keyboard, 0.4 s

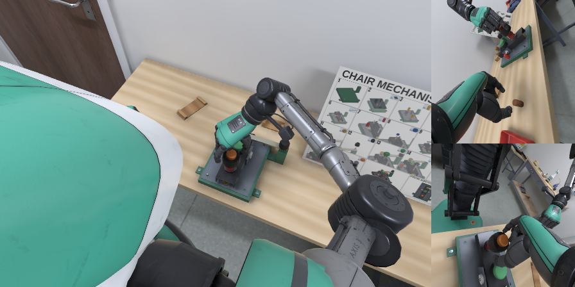R 36 715 421, -1 100 0, -92 -1 -39, 41, tips 15 9 124, 15 85 125, 6 44 74, -10 40 66, -21 39 60. L -236 753 517, 14 94 31, -98 17 -8, 23, tips 15 -20 124, 15 -73 125, 6 -43 74, -10 -40 66, -22 -39 60. Base. Camera 1664, -1 84 54, 100 1 0

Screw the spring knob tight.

R> a1 r1 s2 q44 x2 thumb 0 2 0 index 0 -2 0
